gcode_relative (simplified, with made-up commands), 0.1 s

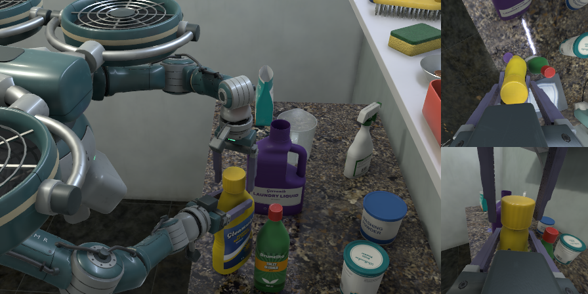R 375 214 266, 38 89 -26, 92 -39 0, 58. L 373 210 319, 0 0 -100, 99 -15 0, 68. Camera 538 -599 1007, -19 79 -58, 97 24 0

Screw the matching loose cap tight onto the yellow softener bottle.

T1 G91 G1 X0.0 Y0.0 Z0.0 A0.0 B0.0 C0.0 S48.7
